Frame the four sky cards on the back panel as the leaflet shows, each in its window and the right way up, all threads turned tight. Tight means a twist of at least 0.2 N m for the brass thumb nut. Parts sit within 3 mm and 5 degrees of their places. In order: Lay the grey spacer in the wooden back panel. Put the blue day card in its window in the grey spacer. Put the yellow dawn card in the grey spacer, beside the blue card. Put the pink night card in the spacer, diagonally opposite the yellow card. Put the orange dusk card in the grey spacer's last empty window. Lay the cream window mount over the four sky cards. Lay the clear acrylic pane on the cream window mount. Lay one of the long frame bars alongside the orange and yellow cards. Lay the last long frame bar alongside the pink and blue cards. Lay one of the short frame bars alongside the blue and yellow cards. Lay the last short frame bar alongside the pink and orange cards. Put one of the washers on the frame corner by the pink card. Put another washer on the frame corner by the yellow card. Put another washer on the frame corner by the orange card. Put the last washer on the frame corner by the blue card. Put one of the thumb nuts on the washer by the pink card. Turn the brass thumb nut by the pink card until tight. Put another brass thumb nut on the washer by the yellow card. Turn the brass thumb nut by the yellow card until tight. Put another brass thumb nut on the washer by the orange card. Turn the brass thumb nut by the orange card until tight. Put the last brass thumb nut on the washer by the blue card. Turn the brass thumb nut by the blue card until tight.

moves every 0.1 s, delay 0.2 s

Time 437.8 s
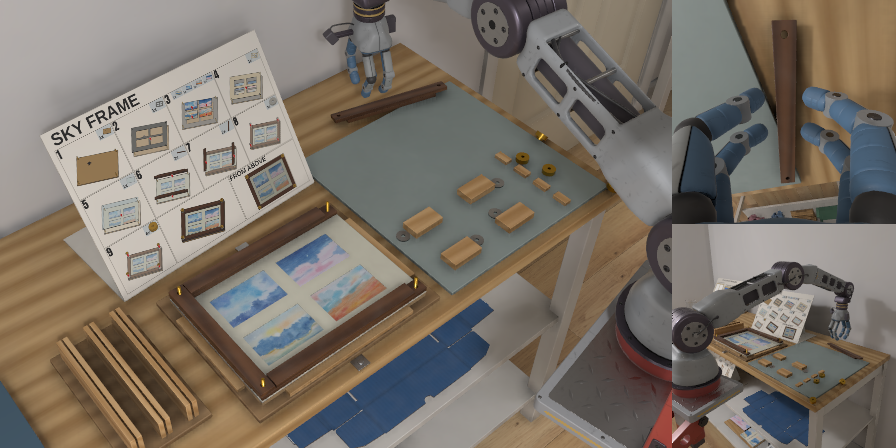C546 R520760599504600495462506592032t519476646i518524646m482524646r482476646e570677525

R509518502
R505520500499500499500
R503518498
R501517498
R501508499
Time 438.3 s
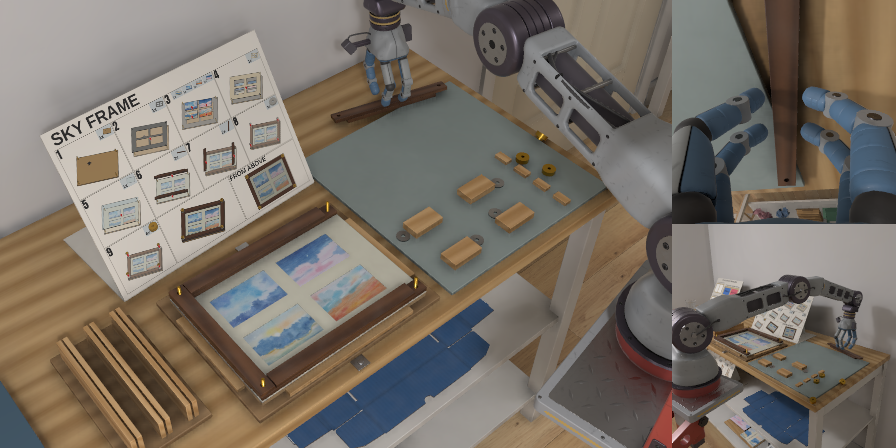C546 R529769603508599489462513592032t519476646i518524646m482524646r482476646e572689531

hold
R500500500
hold
Rt500501500i500499500m500499500r500501500
Rt500505500i500495500m500496500r500505500
hold
